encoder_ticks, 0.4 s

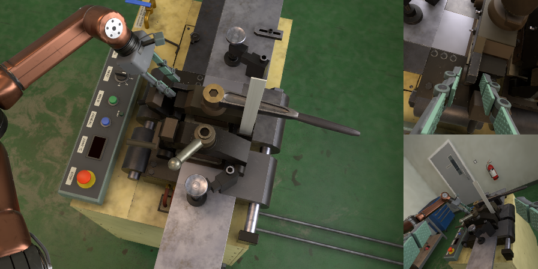R joints 37 26 3 103 -75 79 -23, 497 -54 1341, 6 100 -7, 95 -8 -30, 138. L joints -31 73 31 75 -74 72 -65, 365 703 1028, 46 -24 -86, -47 -88 0, 36. Torso joints 506. Camera 319 149 2067, 9 35 -93, 97 -24 0
2468,2347,2085,3225,1198,2941,1791,138,1698,2875,2401,2903,1208,2868,1308,36,506

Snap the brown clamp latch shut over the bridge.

2467,2348,2086,3226,1198,2941,1792,138,1613,2801,2547,2910,1271,2921,1227,40,506
